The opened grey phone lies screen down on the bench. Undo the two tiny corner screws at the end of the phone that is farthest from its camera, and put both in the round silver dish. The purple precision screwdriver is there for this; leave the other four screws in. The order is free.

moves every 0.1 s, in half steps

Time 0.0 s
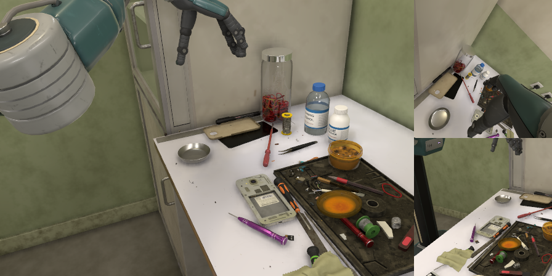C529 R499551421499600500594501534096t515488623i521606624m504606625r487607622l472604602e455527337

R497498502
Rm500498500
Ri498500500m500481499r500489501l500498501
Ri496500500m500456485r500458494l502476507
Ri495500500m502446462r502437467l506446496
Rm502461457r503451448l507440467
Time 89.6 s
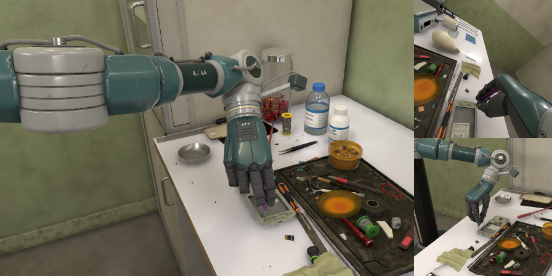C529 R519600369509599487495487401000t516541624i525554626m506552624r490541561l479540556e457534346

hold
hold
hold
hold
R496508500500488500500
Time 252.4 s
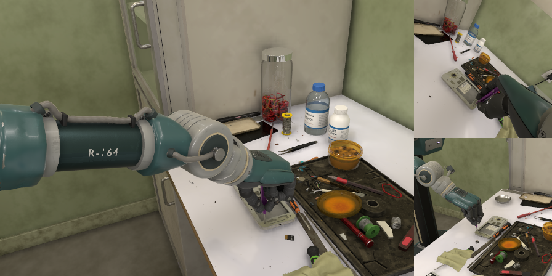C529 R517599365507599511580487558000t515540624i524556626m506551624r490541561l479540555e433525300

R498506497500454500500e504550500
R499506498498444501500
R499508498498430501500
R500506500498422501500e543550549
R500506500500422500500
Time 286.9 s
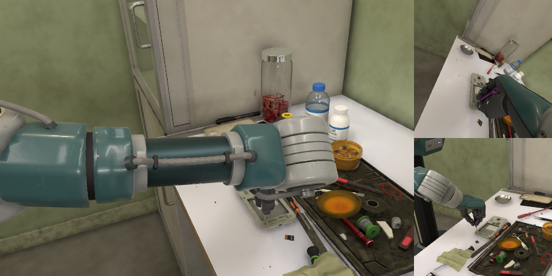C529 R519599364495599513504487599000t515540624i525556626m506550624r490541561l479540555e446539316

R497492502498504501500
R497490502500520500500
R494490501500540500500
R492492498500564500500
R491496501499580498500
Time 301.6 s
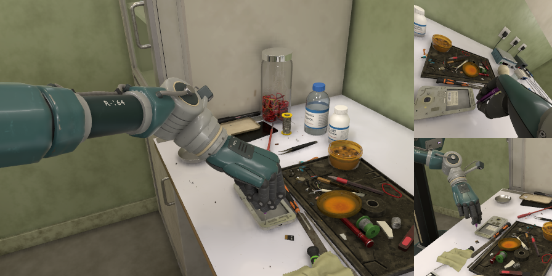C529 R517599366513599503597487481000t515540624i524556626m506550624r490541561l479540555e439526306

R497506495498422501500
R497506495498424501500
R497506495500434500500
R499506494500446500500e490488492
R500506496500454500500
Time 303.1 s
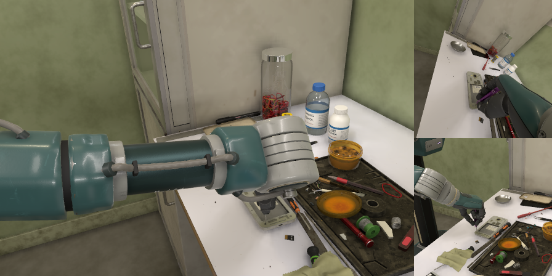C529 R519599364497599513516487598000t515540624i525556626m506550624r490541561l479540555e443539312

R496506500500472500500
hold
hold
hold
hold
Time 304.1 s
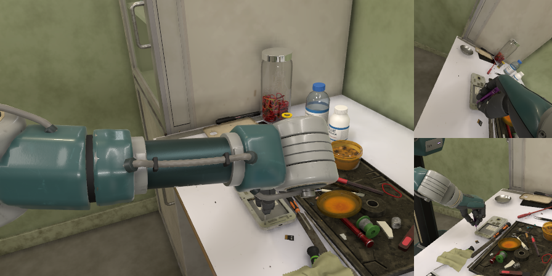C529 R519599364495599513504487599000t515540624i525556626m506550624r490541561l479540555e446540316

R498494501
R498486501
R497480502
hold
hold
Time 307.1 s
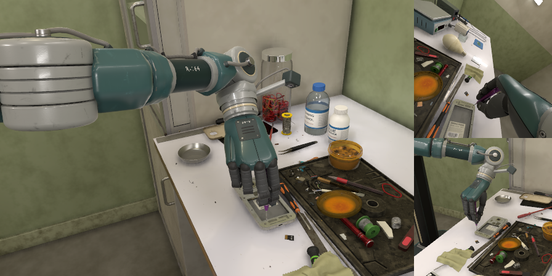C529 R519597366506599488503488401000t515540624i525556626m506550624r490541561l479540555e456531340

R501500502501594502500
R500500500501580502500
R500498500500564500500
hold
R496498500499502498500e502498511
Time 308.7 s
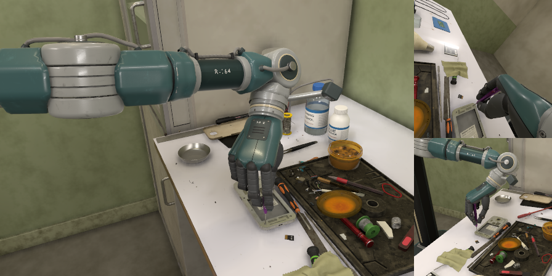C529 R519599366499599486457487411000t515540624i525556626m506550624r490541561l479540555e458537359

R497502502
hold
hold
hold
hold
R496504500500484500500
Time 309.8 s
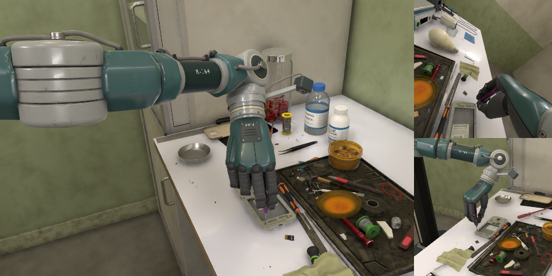C529 R519599366506599487502487401000t515540624i525556626m506550624r490541561l479540555e457532344

R492504498500420500500
R492504498498422501500
R493506497498422501500e469486420
R493504497500420500500
R492504495500420500500e459486420
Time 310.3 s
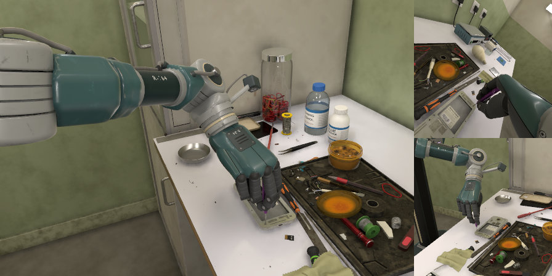C529 R518599366512599494564487424000t515540624i524556626m506550624r490541561l479540555e450527324

R494504494500420500500
R495506496498420501500
R495506496498420501500
R497506495500420500500e450502435
R496506493500420500500
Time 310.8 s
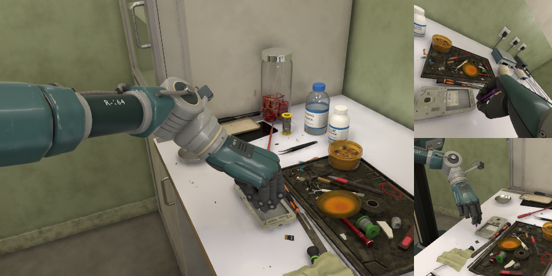C529 R517599366513599503597487481000t515540624i524556626m506550624r490541561l479540555e439526306

R496506493499420503500
R497506495498422501500
R499506494500434500500
R499506494500446500500e494492494
R500506496500454500500
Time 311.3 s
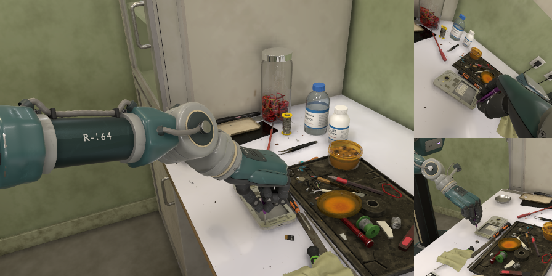C529 R517599365509599510591488540000t515540624i525556626m506550624r490541561l479540555e432525300

R501506497500456500500
R501506497500454500500e501534497
R499506498500454500500
R498506497500450500500
R499506498498440501500
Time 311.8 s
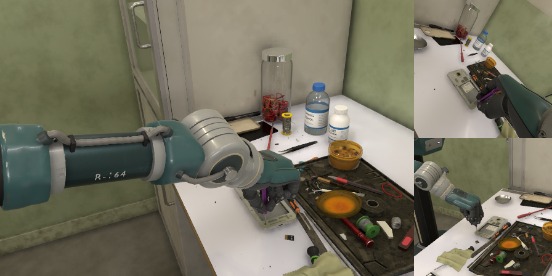C529 R518599364505599513569488572000t515540624i525556626m506550624r490541561l479540555e433530300

R500506500498428501500e532550536
R500506500500420500500
R500506500500422500500
R500506500500436500500
R498506501500454500500
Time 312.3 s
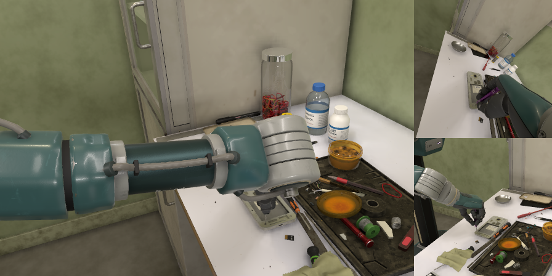C529 R519599364497599513515488598000t515540624i525556626m506550624r490541561l479540555e443539312

R496506500500474500500
hold
R496506500
hold
hold
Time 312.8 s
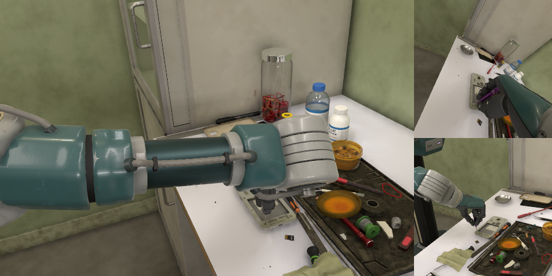C529 R519599364496599513504487599000t515540624i525556626m506550624r490541561l479540555e446540316

R497502502
R497496502
R497490502e502490503
R497482502
R497482502
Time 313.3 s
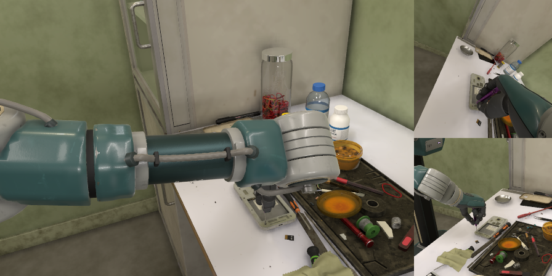C529 R519598364495599513504487599000t515540624i525556626m506550624r490541561l479540555e446538316

R496490500
hold
hold
hold
R497490502
R496484505500502500500
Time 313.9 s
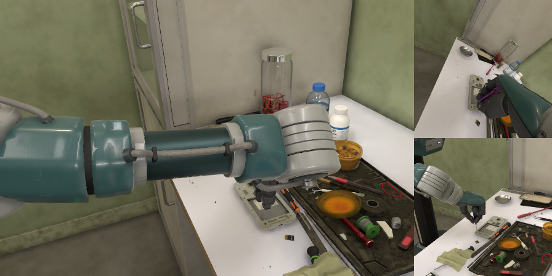C529 R519596364495599513504487599000t515540624i525556626m506550624r490541561l479540555e445538316

R489482516500506500500
R480486532500512500500
R470488554500520500500
R461488569500526500500
R456492580500530500500e479482471
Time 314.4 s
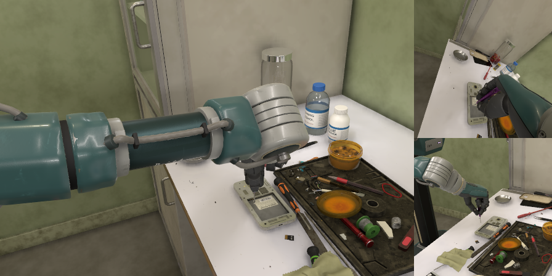C529 R514593373497599513517488598000t515540624i525556626m506550624r490541561l479540555e441536310

R456496580500530500500
R457498579500530500500
R457498579500530500500
R456498580502530499500
R454498581502530499500e507468512
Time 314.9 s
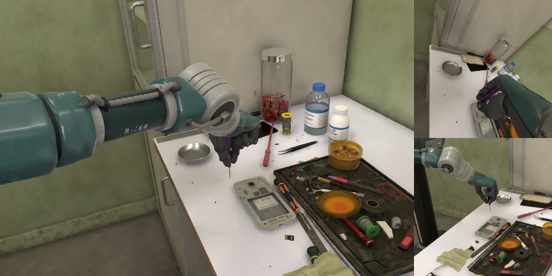C529 R504593393500599513541488590000t515540624i525556626m506550624r490541561l479540555e440531307

R456498580500530500500e518464524
R456498580500532500500e521460534
R456504580500532500500e527470542
R456510580500530500500e529492546
R457508582503530501500
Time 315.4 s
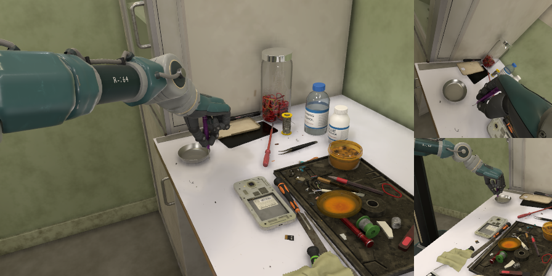C529 R493593413504599512563488577000t515540624i525556626m506550624r490541561l479540555e445523316

R457512579503530501500
R465508565502526499500
R473504548501520497500
R485502526
R494500509500504500500
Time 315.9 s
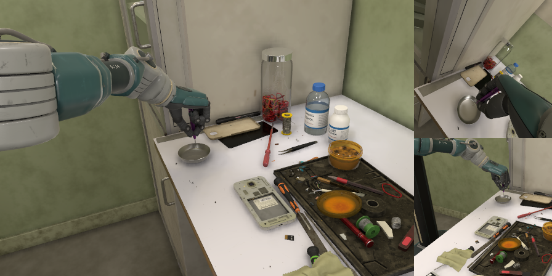C529 R485595427507599512576487563000t515540624i525556626m506550624r490541561l479540555e451528326

hold
R498498501
hold
R492502503
R485510502
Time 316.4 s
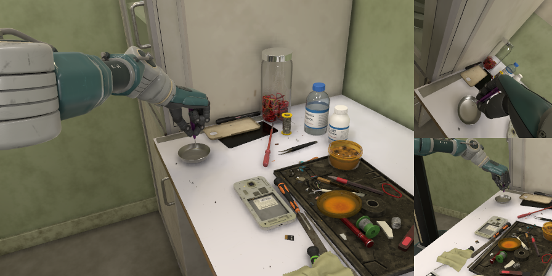C529 R485595428506599512576487563000t515540624i525556626m506550624r490541561l479540555e451528327

R482514504
hold
R501502494
R513500480e493492485
R527500464
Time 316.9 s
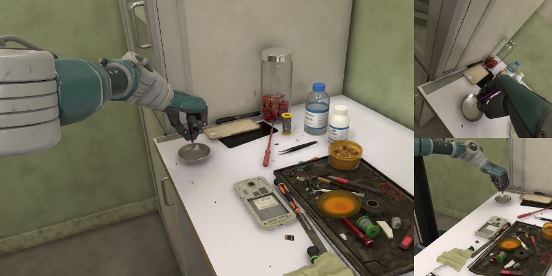C529 R484598426506599512577487563000t515540624i525556626m506550624r490541561l479540555e451529326

R537498453
R539498449
R533498455
R521498473
R509498487
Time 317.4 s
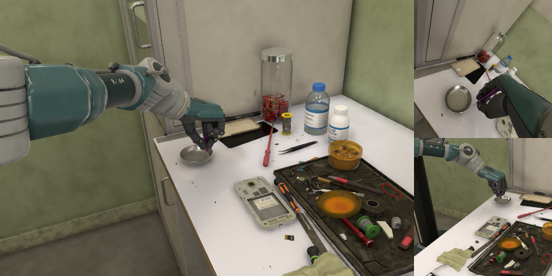C529 R493597415506599512577487563000t515540624i525556626m506550624r490541561l479540555e447527319

hold
hold
hold
hold
hold
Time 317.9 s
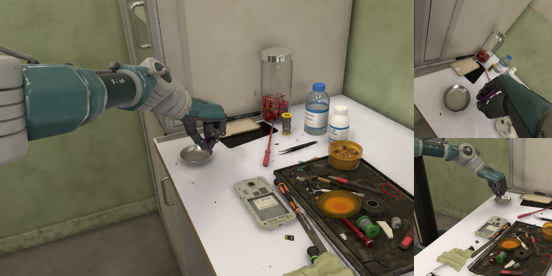C529 R493597415506599512576487563000t515540624i525556626m506550624r490541561l479540555e447527318

R497492502
R498484501500504500500
R505476492500518500500
R513476480500536500500e498494497
R523478465500560500500e503494508
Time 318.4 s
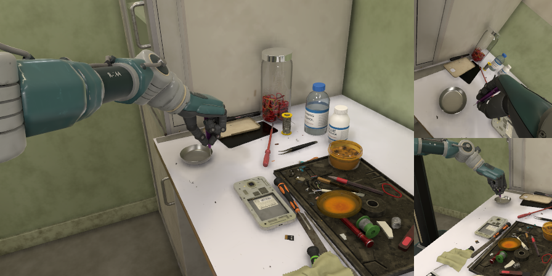C529 R495594413508599511583487554000t515540624i525556626m506550624r490541561l479540555e447526318

R529482456500578500500e509494518
R532488454500586500500
R535492454500588500500
R537500453500590500500
R537500453500590500500e525504555
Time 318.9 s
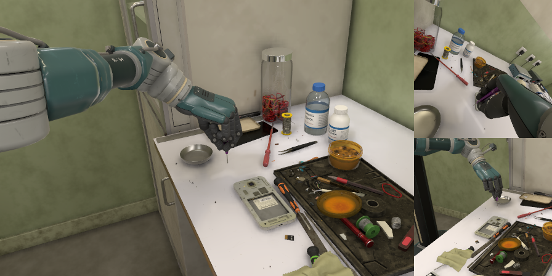C529 R504591401513599504598488485000t515540624i525556626m506550624r490541561l479540555e450527325

R537500453498590501500e526500564
R538498455498590501500
R538500455498590501500
R538500455500590500500
R540500454500590500500e519520571
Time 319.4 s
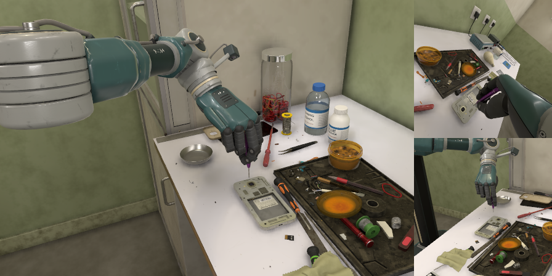C529 R514591389511599494559488420000t515540624i525556626m506550624r490541561l479540555e456529340

R540502454498588501500e517520576
R539506457498582501500e513520581
R537512460499576498500
R529510468499560498500
R517508478500540500500
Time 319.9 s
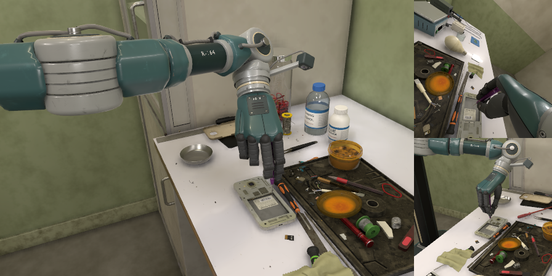C529 R524594378504599488496488401000t515540624i525556626m506550624r490541561l479540555e458535359

R509504485500526500500
R507502489499520498500
R508504490499520498500
R508504490499520498500
R505502490500520500500
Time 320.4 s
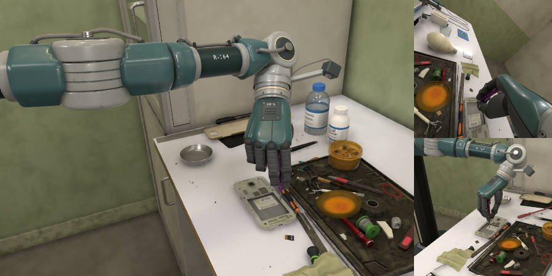C529 R527595375502599487475488404000t515540624i525556626m506550624r490541561l479540555e458538371

R499500491500514500500e480520593
Re485512559
hold
hold
R493498497499500498500
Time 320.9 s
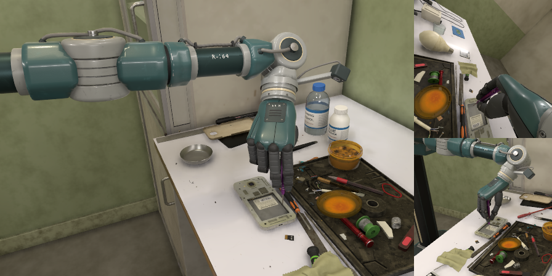C529 R528596374501599487470488406000t515540624i525556626m506550624r490541561l479540555e455540383

hold
hold
R495498496499492498500
R499500494499484498500
R497500488500478500500
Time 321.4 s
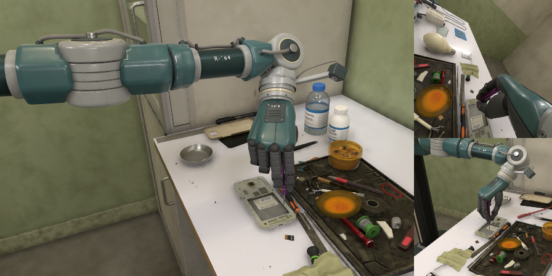C529 R529596373502599486474487404000t515540624i525556626m506550624r490541561l479540555e457539373

R497500492500476500500e509488443
R501502490500468500500e506484437
R504506488500462500500e504488439
R504506488500466500500e502494451
R501506494500478500500
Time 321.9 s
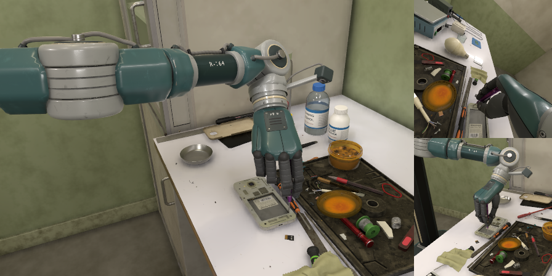C529 R530597370505599487501487401000t515540624i525556626m506550624r490541561l479540555e458536357

R500502500502490499500
hold
R497498499
R497498499500500500500
hold
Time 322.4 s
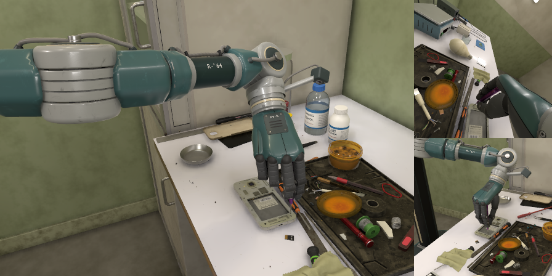C529 R530598370506599488505488401000t515540624i525556626m506550624r490541561l479540555e458536355

hold
R497500502
R497502502
R498504501
R498502501
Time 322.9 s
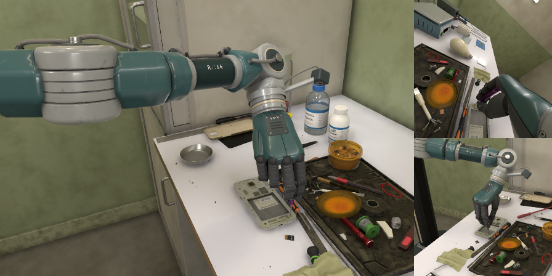C529 R530599370506599488505488401000t515540624i525556626m506550624r490541561l479540555e458536355

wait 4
R497498502
R497500502
R497502502
R498504501
R498504501
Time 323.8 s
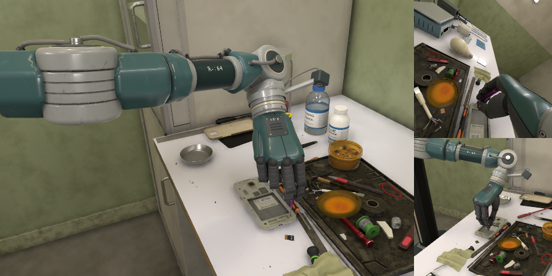C529 R530599370506599488505488401000t515540624i525556626m506550624r490541561l479540555e458537356

hold
hold
R496502500t501503499
R496506500t501504499i499496499r500500499
R497508499500498500500t501505499m500499500l500500499
R497508499500494500500r500501498
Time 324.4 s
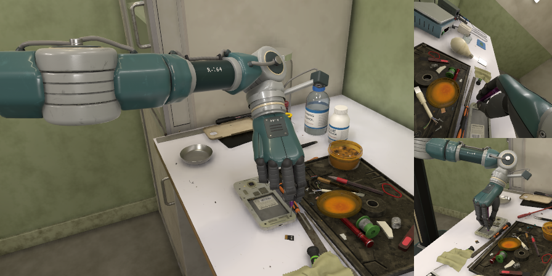C529 R531600371507599488506487401000t515541624i525555626m506550624r490541561l479540555e458537356

R494508499498484501500
R494508499498476501500l500500499
R494508499500468500500
R494508499500464500500
R493508497500466500500
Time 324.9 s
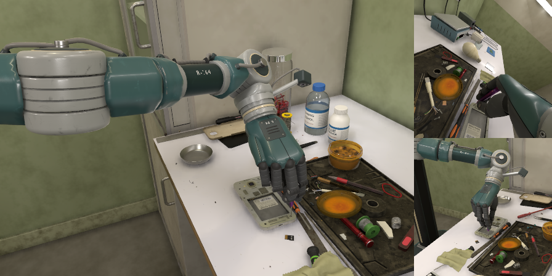C529 R530600370510599489529487405000t515541624i525556626m506549624r490542559l478540554e457535347

R494508499499472503500
R496508498499482503500
hold
R497508499500498500500
hold
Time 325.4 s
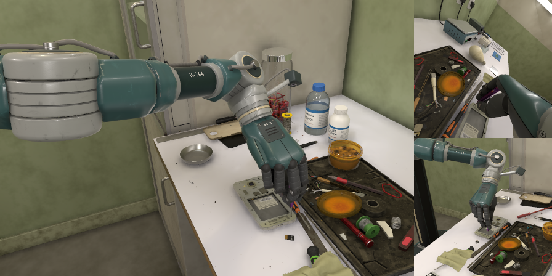C529 R530600370510599490539487409000t515541624i525556626m506549624r490542559l478540553e456535342

hold
hold
hold
hold
hold
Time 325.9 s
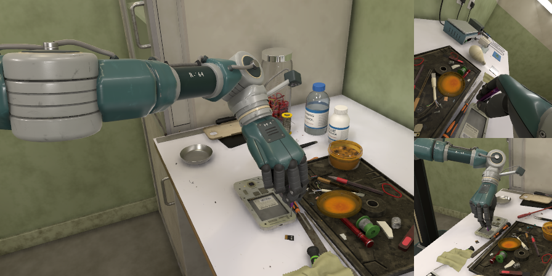C529 R530600370510599490539487409000t515541624i525556626m506549624r490542559l478540553e456535342

hold
R494508499500488500500e500492488
R494508499498476501500
R493508497498466501500
R493508497500464500500
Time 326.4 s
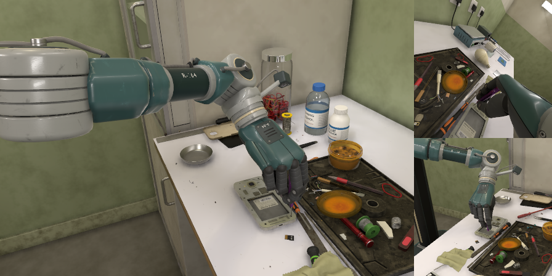C529 R530600370512599492554487417000t515541624i525556626m506549624r490542559l478540553e455532338

R493508497500464500500
R494508499501468502500
R496508500499480503500
hold
hold
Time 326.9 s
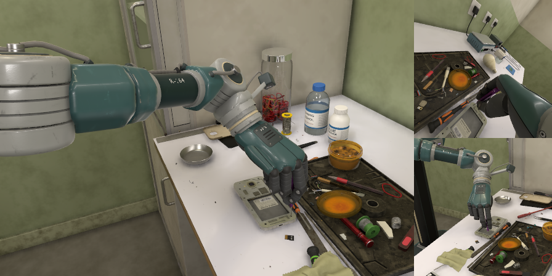C529 R529600370513599494568487428000t516541624i525556626m506550624r490542559l478540553e453532331

hold
hold
Ri498495498
Rt500501499i499498499m500503500r500499501l501500501
Rt499494500i500505500m500510501r499500502l500500502
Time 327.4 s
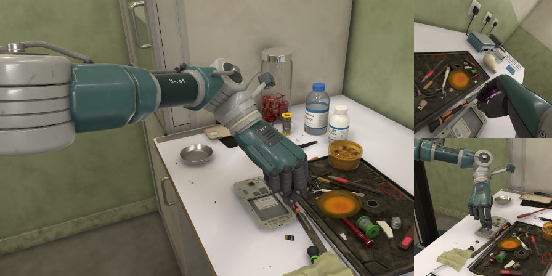C529 R529600370513599494568487428000t516541624i525557626m506551624r490541560l479540554e453532331

Rt499488500i500508499m500514501r499500502l501497503
Rt500488501i500509500m500513501r500498504l500499505
Ri499506500m500508501r500498504
Rt500497500i499502500m500503500
Rr500500502
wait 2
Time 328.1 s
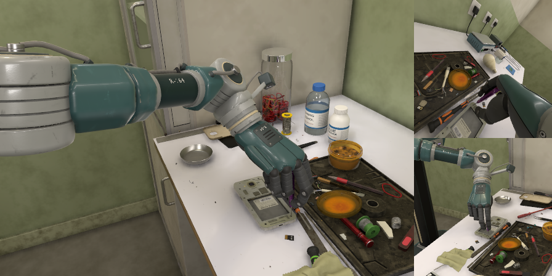C529 R529600370513599494568487428022t515528624i523566625m506566625r490540566l478539559e453532331

hold
Ri500501500
Rt500492502i500510502m500492495
Rt499478502i497523502m499480478
Rt500470500i493532499m500478461
Rt501472498i494526497m500489460
Rt501480497i495516496m501498477
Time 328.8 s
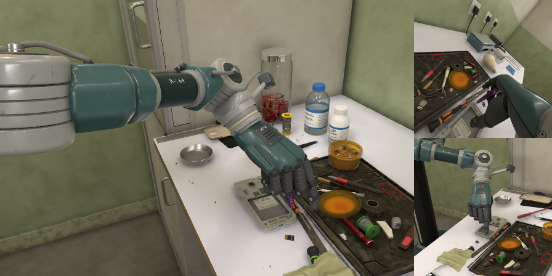C529 R529600370513599494568487428057t515498625i518599626m505542585r490540566l478539559e453532331

Rm501500492
Rm500501496
Rm500501497
Rt500504501i500495500
Rt500510501i500490500
